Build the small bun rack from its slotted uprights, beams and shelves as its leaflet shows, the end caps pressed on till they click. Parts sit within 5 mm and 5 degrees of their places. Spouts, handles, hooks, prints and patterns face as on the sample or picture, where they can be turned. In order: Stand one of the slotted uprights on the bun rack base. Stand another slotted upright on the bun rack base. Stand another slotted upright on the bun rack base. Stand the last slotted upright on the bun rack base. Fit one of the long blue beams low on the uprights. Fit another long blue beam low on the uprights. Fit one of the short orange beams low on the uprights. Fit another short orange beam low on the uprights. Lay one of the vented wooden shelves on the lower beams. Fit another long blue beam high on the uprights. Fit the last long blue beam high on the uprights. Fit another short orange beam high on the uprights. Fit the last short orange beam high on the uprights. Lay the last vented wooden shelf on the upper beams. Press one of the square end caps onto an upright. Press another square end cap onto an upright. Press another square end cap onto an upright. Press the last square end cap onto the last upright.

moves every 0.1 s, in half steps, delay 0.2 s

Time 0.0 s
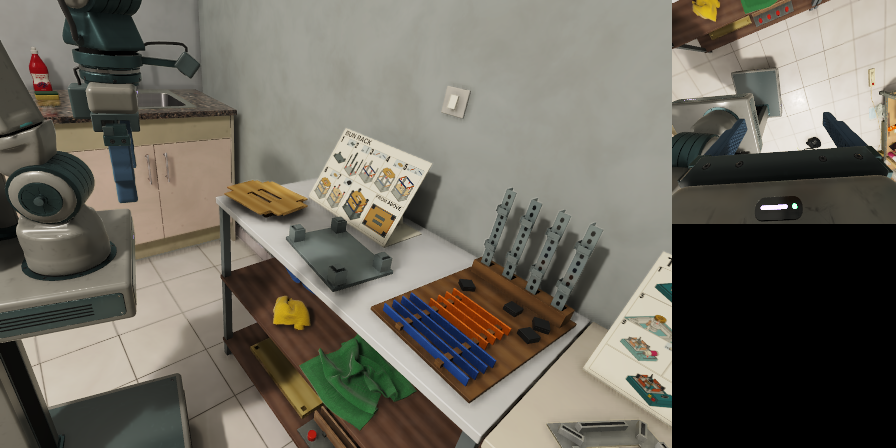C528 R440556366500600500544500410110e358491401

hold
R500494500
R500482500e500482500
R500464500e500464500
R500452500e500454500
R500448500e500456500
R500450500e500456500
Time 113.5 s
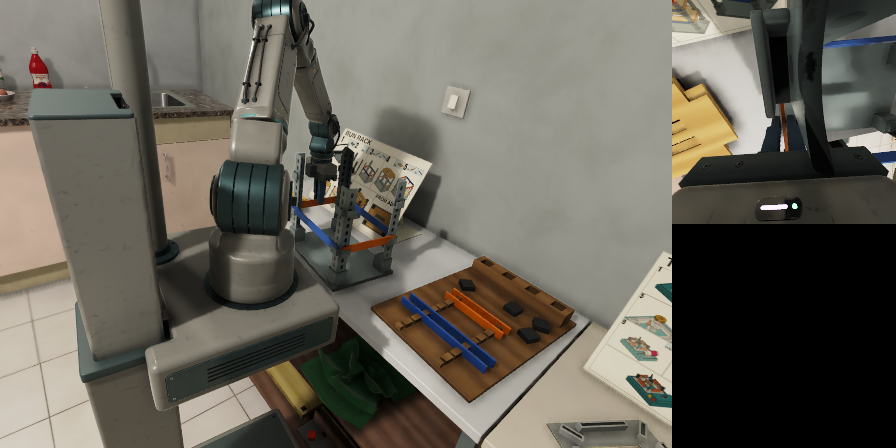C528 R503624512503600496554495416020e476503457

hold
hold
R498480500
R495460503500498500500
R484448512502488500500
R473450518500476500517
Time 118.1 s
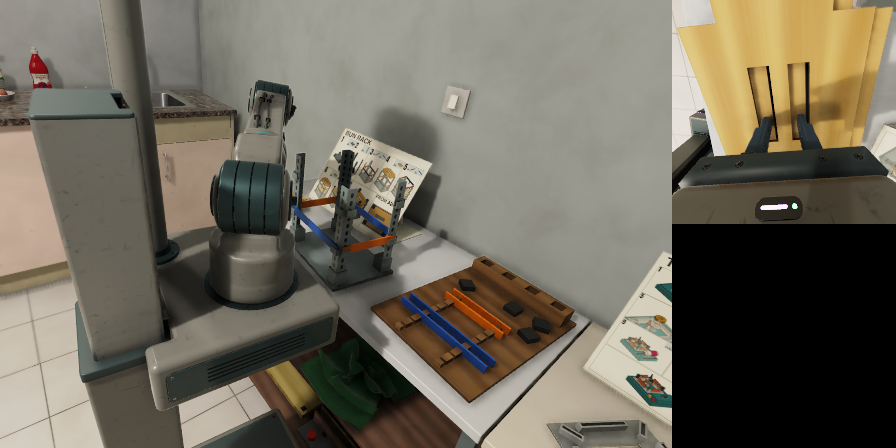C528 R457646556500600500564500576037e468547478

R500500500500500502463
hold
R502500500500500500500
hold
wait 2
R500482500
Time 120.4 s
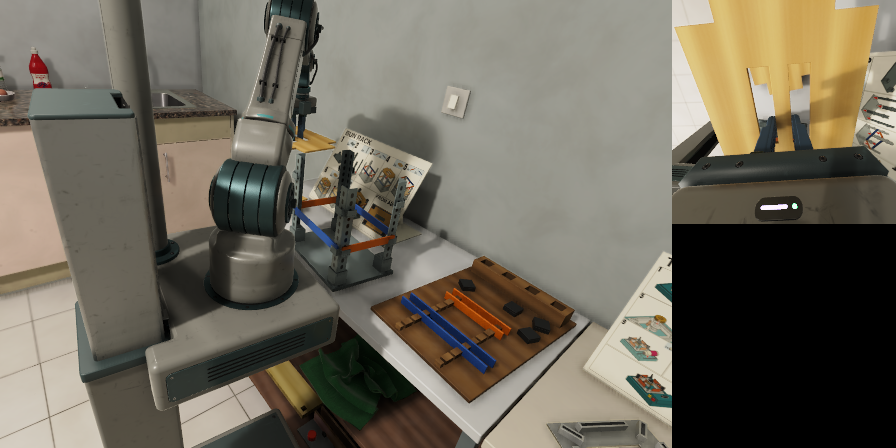C528 R483581539500600500574500568021e484498452

R573452426500506500500
R570460418500508500500
R568468413498508500500
R565476407498508500500
R563484406500506500500
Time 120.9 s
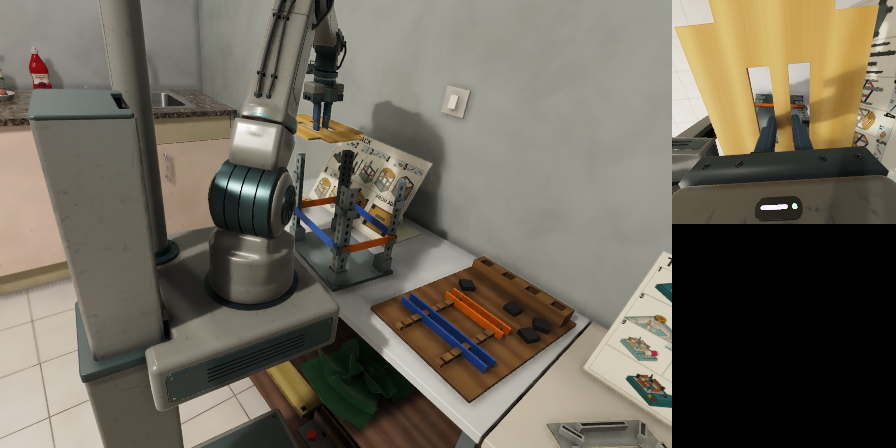C528 R502569520500600501578500562021e488485434

R555494401500506498500
R550504396500508498500
R544520398498508500500
R539532403498506500500
R531542421500506500500
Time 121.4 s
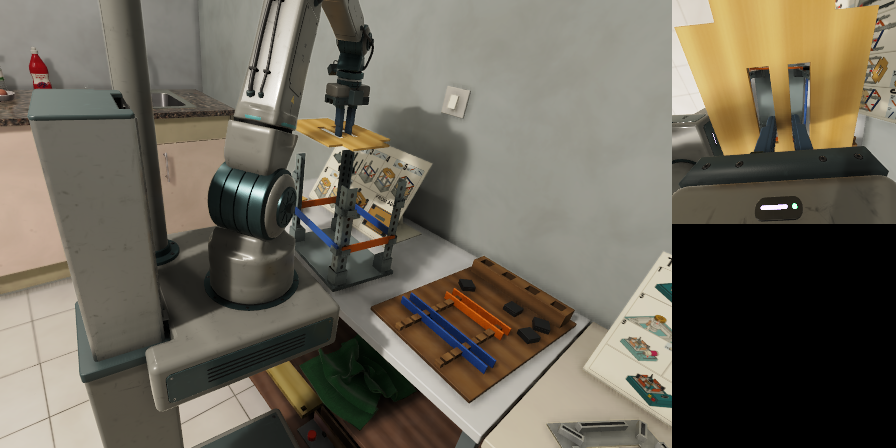C528 R518568493500600501582500557021e489476415

R520546444
R509542469500504500500
R503532487
R500518498
hold
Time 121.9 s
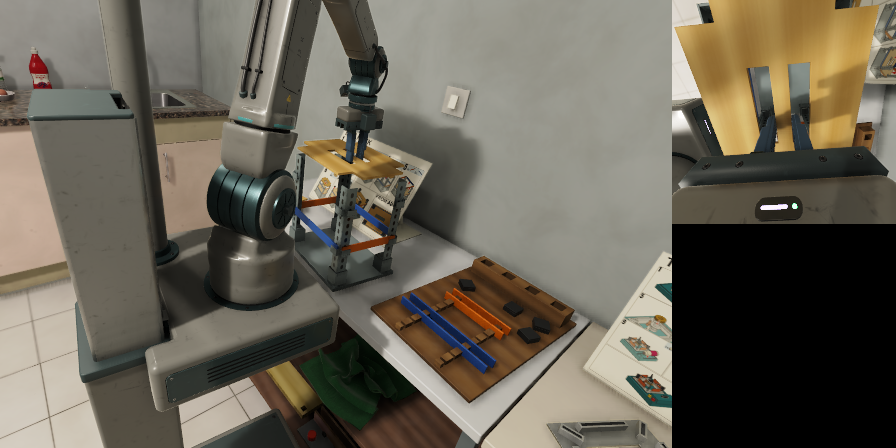C528 R524578480500600500584500554021e490475410

hold
hold
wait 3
R500502500
R500508500
R500514498
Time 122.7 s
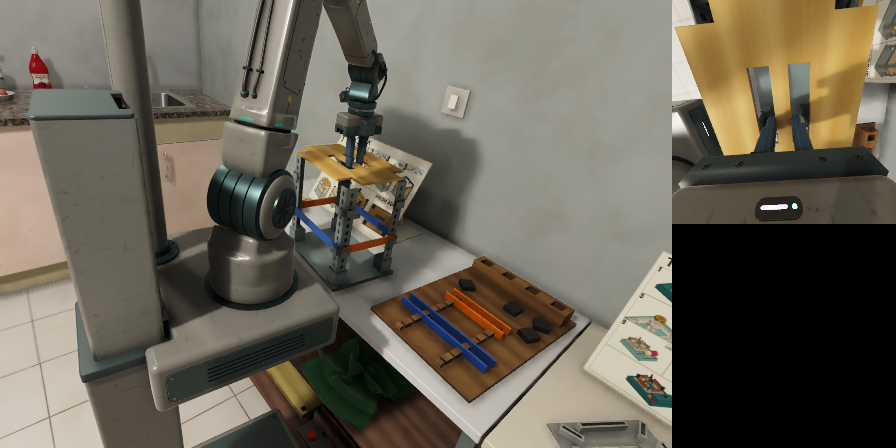C528 R523580480500600500584500554021e490475411

R500514498
R502514500
R502512500
R500510500
R500506500
